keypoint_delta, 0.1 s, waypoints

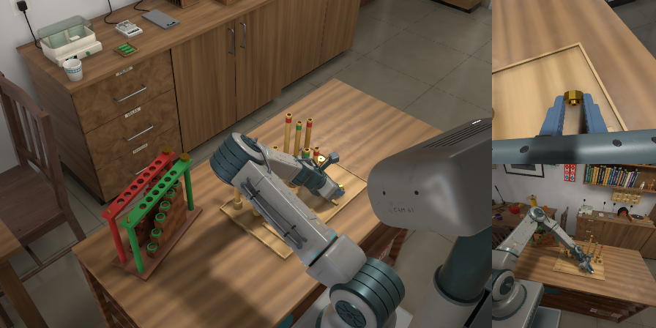R 292 1092 1027, 64 69 34, 47 0 -88, 24. Base. Camera 1119, 0 69 72, 100 0 0

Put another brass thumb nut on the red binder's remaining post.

R500500500492500514507500486 B500500500
